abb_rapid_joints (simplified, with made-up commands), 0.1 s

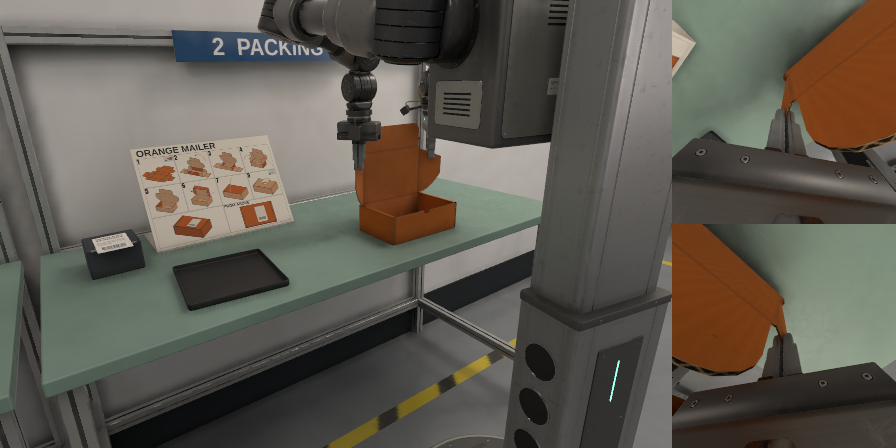R joints 100 15 -113 88 -69 9 -82, 566 -136 203, 3 1 -100, 90 -43 2, 2. L joints 101 17 -112 101 -69 5 -49, 515 133 203, 2 0 -100, -68 -74 -2, 2. Torso joints 844. Base. Camera -543 632 434, 88 -35 -32, -38 -92 -3
T_ROB_R: MoveAbsJ [100.0,14.7,-113.3,87.7,-68.9,9.2,-81.6], v10, fine, tool0;
T_ROB_R: g_MoveTo 1.8;
T_ROB_L: MoveAbsJ [100.7,16.9,-112.3,100.9,-69.4,5.2,-49.4], v10, fine, tool0;
T_ROB_L: g_MoveTo 1.8;
Set_torso [843.6];
Set_base [0.0,0.0,0.0];

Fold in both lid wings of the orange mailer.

T_ROB_R: MoveAbsJ [99.0,15.5,-111.2,90.7,-69.8,6.6,-65.5], v150, fine, tool0;
T_ROB_R: g_MoveTo 0.0;
T_ROB_L: MoveAbsJ [99.5,16.4,-110.2,102.6,-70.9,2.9,-33.2], v100, fine, tool0;
T_ROB_L: g_MoveTo 0.0;
